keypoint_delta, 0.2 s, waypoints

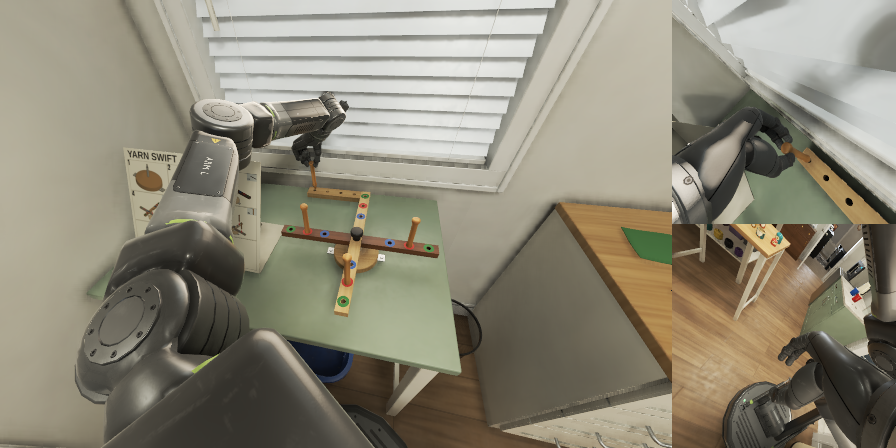R 363 339 -153, 0 100 0, -19 0 -98, 44, tips 15 17 125, 24 76 126, 6 76 125, -10 40 66, -21 39 60. L -96 422 728, 5 100 8, 84 0 -54, 13, tips 15 -34 124, 24 -62 125, 6 -60 125, -10 -40 62, -21 -40 56. Base. Head 45 43. Camera 1380, -2 70 71, 100 3 0

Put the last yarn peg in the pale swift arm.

R500500500501500504499500496t500500500i500500500m500500500r500500500l501500499 L532448470489500506510500492t501490497i499505498m500506498r500499496l500499497 B500500500 E498500
